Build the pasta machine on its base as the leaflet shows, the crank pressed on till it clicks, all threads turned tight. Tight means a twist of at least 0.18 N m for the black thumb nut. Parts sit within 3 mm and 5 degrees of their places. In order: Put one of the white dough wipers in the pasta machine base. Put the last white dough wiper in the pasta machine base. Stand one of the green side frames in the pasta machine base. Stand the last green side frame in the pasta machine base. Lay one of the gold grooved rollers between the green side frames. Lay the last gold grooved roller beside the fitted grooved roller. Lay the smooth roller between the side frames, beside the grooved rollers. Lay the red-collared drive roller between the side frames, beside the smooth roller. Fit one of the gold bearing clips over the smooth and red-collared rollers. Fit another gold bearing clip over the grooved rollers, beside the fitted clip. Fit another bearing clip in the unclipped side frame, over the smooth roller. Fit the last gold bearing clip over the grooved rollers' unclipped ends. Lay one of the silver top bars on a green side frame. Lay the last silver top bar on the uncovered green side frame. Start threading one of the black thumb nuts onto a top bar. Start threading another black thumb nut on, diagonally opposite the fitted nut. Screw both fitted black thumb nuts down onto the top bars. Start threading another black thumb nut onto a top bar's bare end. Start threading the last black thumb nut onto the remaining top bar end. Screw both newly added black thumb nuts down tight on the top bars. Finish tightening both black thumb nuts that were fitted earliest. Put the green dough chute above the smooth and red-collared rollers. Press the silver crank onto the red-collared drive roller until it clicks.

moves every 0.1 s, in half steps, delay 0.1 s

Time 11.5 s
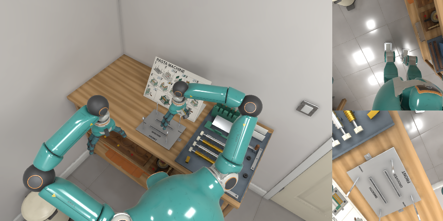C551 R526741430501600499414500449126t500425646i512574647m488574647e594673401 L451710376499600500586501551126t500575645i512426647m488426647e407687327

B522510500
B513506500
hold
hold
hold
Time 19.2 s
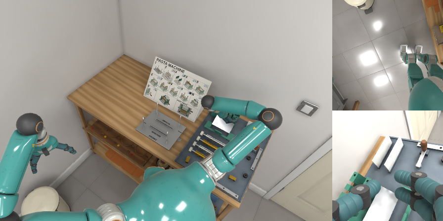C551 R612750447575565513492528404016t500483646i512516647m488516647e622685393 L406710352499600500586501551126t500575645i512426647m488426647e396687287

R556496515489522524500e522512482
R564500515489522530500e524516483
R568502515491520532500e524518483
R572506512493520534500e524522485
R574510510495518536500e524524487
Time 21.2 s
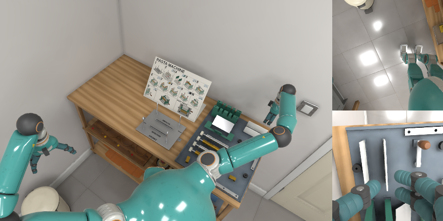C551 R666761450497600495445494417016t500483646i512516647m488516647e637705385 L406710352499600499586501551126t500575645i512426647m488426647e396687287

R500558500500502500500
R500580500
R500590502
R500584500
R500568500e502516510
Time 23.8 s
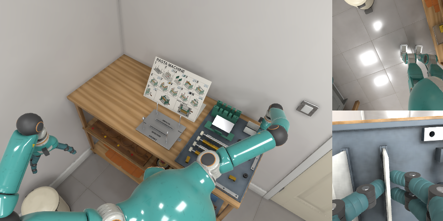C551 R666797449497600495444494417003t500489646i512509647m488509647e638710390 L406710352499600499586501551126t500575645i512426647m488426647e396687288

Rt500503498i500497498m500497498
Rt500508495i500494496m500494496
Rt500513493i500491495m500491495
hold
R500494500i500491496m500491496
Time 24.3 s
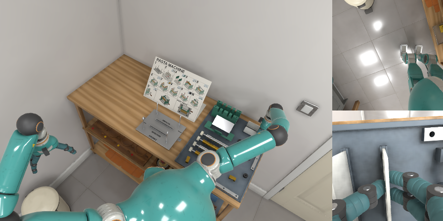C551 R666797449497600495444494417000t500491645i512507647m488507647e638710390 L406710352499600499586501551126t500575645i512426647m488426647e396687288

R496466500
R488438500
R458432503
R426440508e505486466
R404454510e503490474
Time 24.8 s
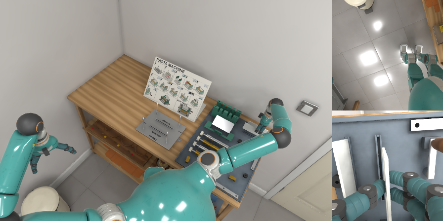C551 R660785449497600495444494417000t500491645i512507646m488507647e638707385 L406710352499600499586501551126t500575645i512426647m488426647e396687288

R394468510e500492484
R390476510e498492496
R390478510e498494504
R390476510e496496512
R390478510e494500520
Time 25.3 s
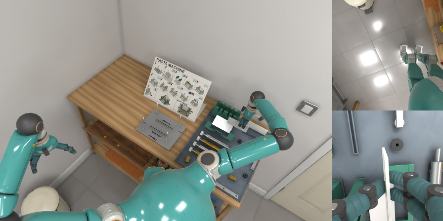C551 R631777452497600495444494417000t500491645i512507646m488507647e638704381 L406710352499600500586501551126t500575645i512426647m488426647e396687287

R390478510e493502528
R390476510e491504534
R390476510
R390476512
R390476512
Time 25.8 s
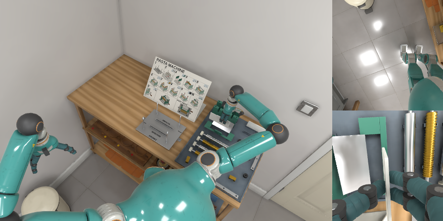C551 R599770455497600495444494417000t500491645i512507646m488507647e635705392 L406710352499600499586501551126t500575645i512426647m488426647e396687288

R390478510
R388478510
R388476510
R390476510
R390476510
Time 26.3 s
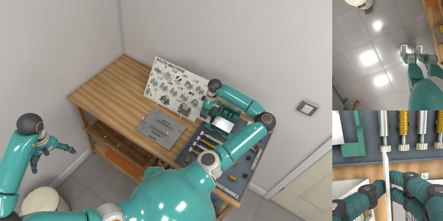C551 R569764458497600495444494417000t500491645i512507646m488507647e626708410 L406710352499600499586501551126t500575645i512426647m488426647e396687288

R390478510
R390478510e431504569
R390478510e425498564 Le500500498
R388480510500500502500
R392502510
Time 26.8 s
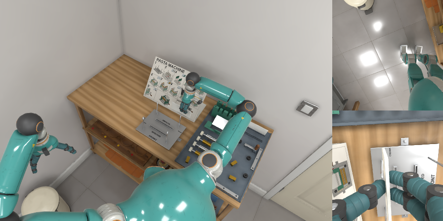C551 R540758461497600494444494417000t500491645i512507646m488507647e606710429 L406711352499600499586501551126t500575645i512426647m488426647e396687288

R396514512
R420554508
R446586503
R474606503
R492608502
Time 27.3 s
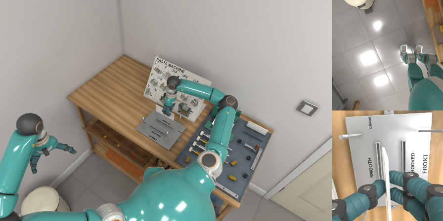C551 R521774463497600495444494417000t500491645i512507646m488507647e592717437 L406710352499600499586501551126t500575645i512426647m488426647e396687288

R500598500
R500580500e500524504
R500546500
R500514500
hold
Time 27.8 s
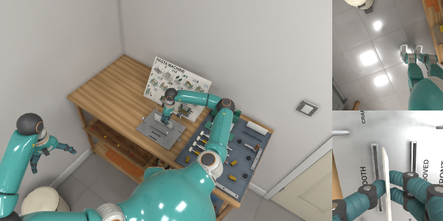C551 R521791463496600495445494417000t500491645i512507646m488507647e592722439 L406710352499600500586501551126t500575645i512426647m488426647e396687288

R502500500
hold
hold
R508504512500500502500
R516510522498500504500
R514514516
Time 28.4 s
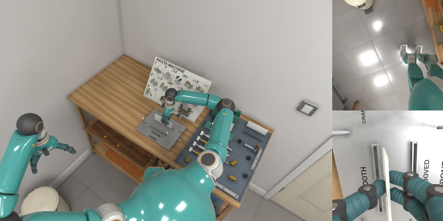C551 R522792464496600495444493417000t500491645i512507646m488507647e593723438 L406710352499600500586501551126t500575645i512426647m488426647e396687288

R504516506
R500516500
R498514500
R500514500
R502516500
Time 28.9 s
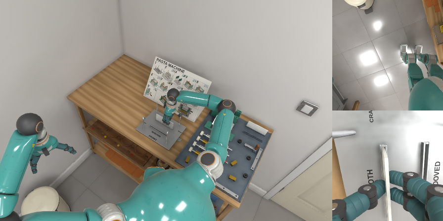C551 R523795466494600494445492417000t500491645i512507646m488507647e593725438 L406710352499600500586501551126t500575645i512426647m488426647e396687288

R502512500
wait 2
Rt500509496i500493497m500493497
R500502500t500503499i500498499m500497499
Rt500499500i500501500m500501500
Rt500498500i500502500m500502500
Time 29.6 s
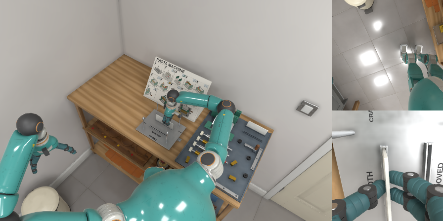C551 R523797466495600494445492417001t500490645i512508647m488508647e593725438 L406710352499600499586501551126t500575645i512426647m488426647e396687288

Rt500497500i500503500m500503500
Rt500496500i500504500m500504500
Rt500494500i500506500m500506500
Rt500496500
Ri500504500
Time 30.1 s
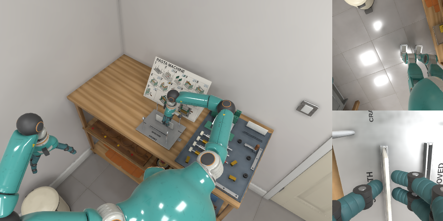C551 R523797466495600494445492417013t500484645i512514647m488514647e593725438 L406710352499600499586501551126t500575645i512426647m488426647e396687288

Rt500499500m500502500
R500496500
R500470500
R500438500
R500412500
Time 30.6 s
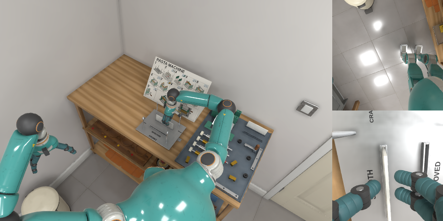C551 R523791466495600494445492417016t500483645i512516647m488516647e594723438 L406710352499600499586501551126t500575645i512426647m488426647e396687288

R504402498
R526408495
R552424491
R580454484
R598484480
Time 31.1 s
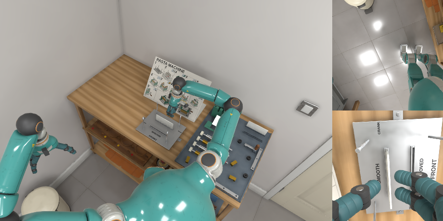C551 R531770464494600494445492417016t500483645i512516647m488516647e599715434 L406710352499600499586501551126t500575645i512426647m488426647e396687288

R606504480
R604512482
R604514482
R604514482500500498500
R606514482
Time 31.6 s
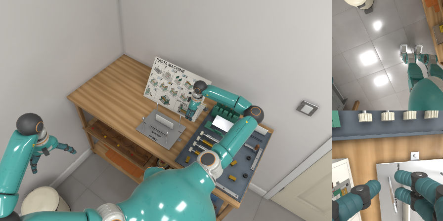C551 R561772458495600494444492417016t500483645i512516647m488516647e623710415 L406710352499600499586501551126t500575645i512426647m488426647e396688288

R606514484
R606514486
R606514488
R606512492500500498500e529488439
R608512494e523494447
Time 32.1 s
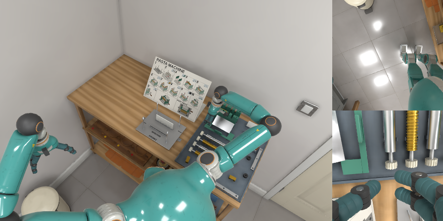C551 R590776455495600494444492417016t500483645i512516647m488516647e633705396 L406710352499600500586501551126t500575645i512426647m488426647e396687288

R606514498
R608516498
R606512500
R606512504
R606514506
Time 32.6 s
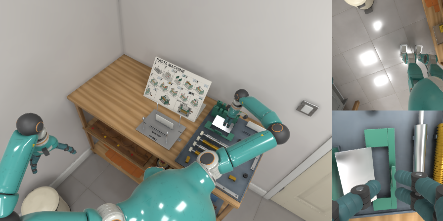C551 R616779454495600494444492417016t500483645i512516647m488516647e636703388 L406710352499600500586501551126t500575645i512426647m488426647e396688288

R604514508502500498500e504506496
R606514510e504510504
R604512512e500510514
R604512512e497512524
R604514512500498498500
